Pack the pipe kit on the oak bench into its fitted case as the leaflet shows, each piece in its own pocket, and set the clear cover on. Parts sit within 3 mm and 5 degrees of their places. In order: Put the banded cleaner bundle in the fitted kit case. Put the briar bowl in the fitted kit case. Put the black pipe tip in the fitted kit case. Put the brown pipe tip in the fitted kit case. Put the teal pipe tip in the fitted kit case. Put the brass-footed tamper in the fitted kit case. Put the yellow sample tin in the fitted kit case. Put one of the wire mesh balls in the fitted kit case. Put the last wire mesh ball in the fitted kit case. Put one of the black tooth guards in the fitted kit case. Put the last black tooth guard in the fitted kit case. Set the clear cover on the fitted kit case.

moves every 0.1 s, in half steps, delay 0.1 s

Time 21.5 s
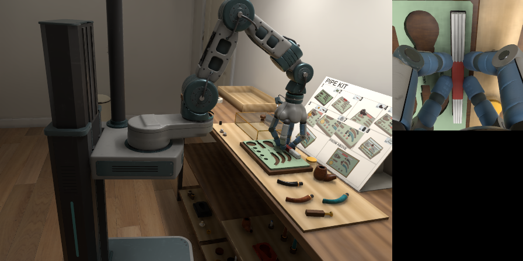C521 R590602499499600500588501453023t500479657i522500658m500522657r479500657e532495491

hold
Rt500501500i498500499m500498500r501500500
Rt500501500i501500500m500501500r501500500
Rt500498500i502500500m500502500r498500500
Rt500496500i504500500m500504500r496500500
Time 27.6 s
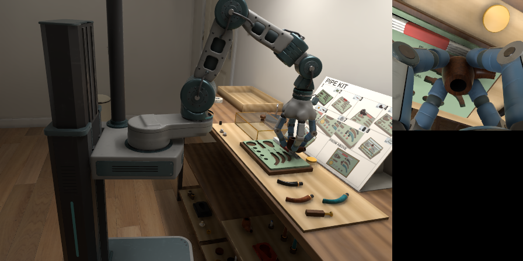C521 R589594486501600501488501401036t500473658i527500658m500528658r473500658e526494489

R447502592498548501500
R457506576500534500500
R475518546500518500500
R490528517501508502500
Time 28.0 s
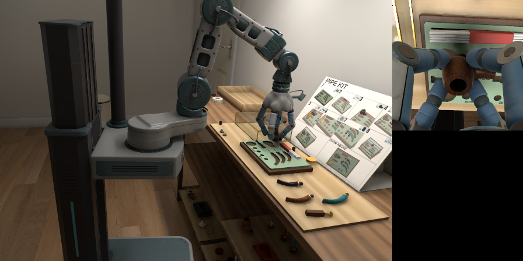C521 R578594505501600500454500411036t500473658i527500658m500528658r473500658e516492499

R497522503
hold
hold
hold
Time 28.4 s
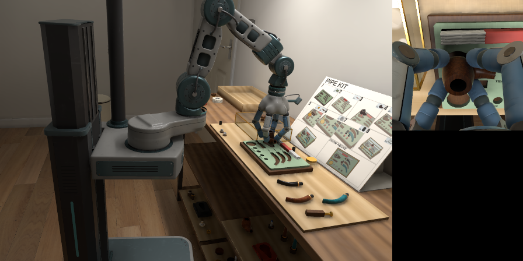C521 R577599508500600500451500413036t500473658i527500658m500528658r473500658e517493501

R502502499
R500506500
R500508500
R500510500
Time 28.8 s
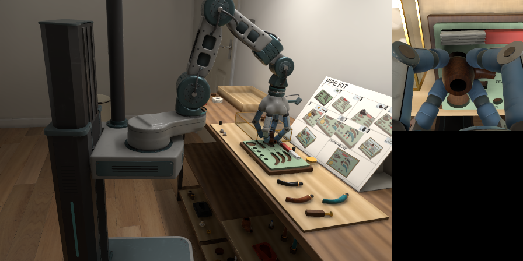C521 R577599508500600500451500413036t500473658i527500658m500528658r473500658e518493501

R500508500
R500506500
R500504500
hold
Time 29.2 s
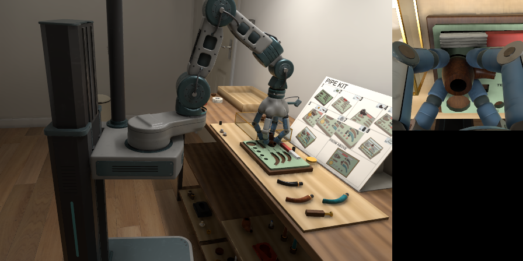C521 R577601508500600500451500413036t500473658i527500658m500528658r473500658e519493501

hold
hold
Rt500502500i498500499m500497499r502500499
Rt500499500i501500500m500499500r501500500
Rt500498500i502500500m500502500r498500500
